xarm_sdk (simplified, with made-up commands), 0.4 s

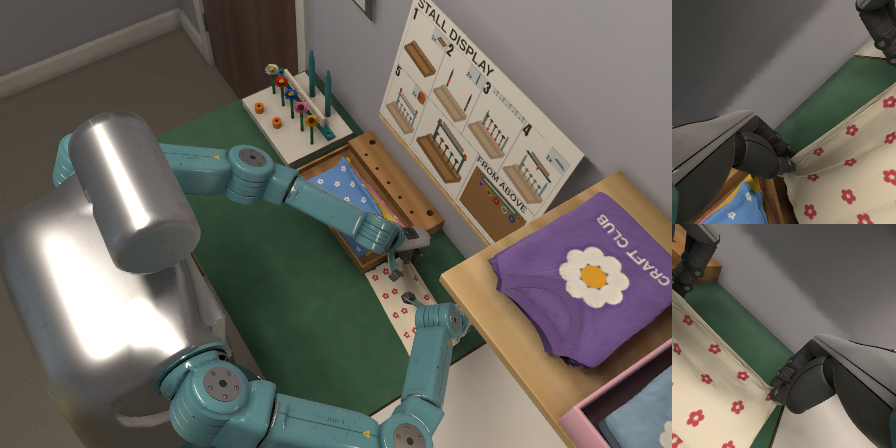R 593 -246 52, 0 0 -100, 100 0 0, 0, tips 14 34 123, 21 45 124, 5 44 124. L 599 -53 49, 0 0 -100, -100 0 0, 0, tips 12 -41 125, 22 -49 125, 4 -51 126. Base. Camera 64 -550 1399, 28 42 -86, 85 -53 2
right.set_servo_cartesian([592.9, -246.3, 52.2, 179.9, 0.1, 89.8])
right.set_gripper_position(0)
right.move_thumb(14.0, 33.8, 123.4)
right.move_index(21.3, 44.8, 123.7)
right.move_middle(4.9, 44.0, 123.8)
left.set_servo_cartesian([599.1, -53.5, 48.6, 179.7, -0.1, -90.1])
left.set_gripper_position(0)
left.move_thumb(12.5, -41.2, 124.7)
left.move_index(21.6, -49.4, 125.3)
left.move_middle(4.3, -50.6, 125.9)
base.move(0.0, 0.0, 0.0)

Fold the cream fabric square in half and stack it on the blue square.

right.set_servo_cartesian([577.6, -246.2, 89.6, 180.0, 0.1, 89.8])
right.move_thumb(19.4, 67.2, 107.5)
right.move_index(18.2, 25.1, 112.2)
right.move_middle(5.1, 34.5, 117.8)
left.set_servo_cartesian([577.4, -52.7, 86.2, 179.5, -0.1, -90.1])
left.move_thumb(19.5, -77.8, 104.9)
left.move_index(18.2, -26.0, 112.5)
left.move_middle(5.1, -36.7, 118.3)
base.move(-0.1, 0.0, 0.0)
